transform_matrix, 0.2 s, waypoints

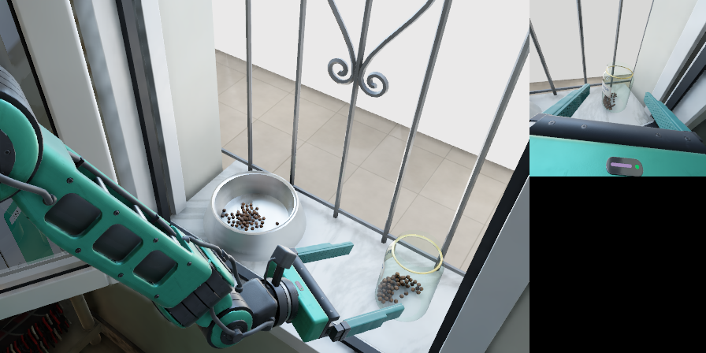R 888 -335 134, 85 -42 -31, -44 -90 0, 128. Camera 385 -485 840, 58 42 -69, 59 -80 1
matrix: 0.280 -0.442 0.852 0.888 -0.134 -0.897 -0.421 -0.335 0.951 0.003 -0.310 0.134; gripper: 0.128

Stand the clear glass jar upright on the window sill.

matrix: 0.304 -0.442 0.844 0.861 -0.152 -0.897 -0.415 -0.322 0.940 -0.002 -0.340 0.154
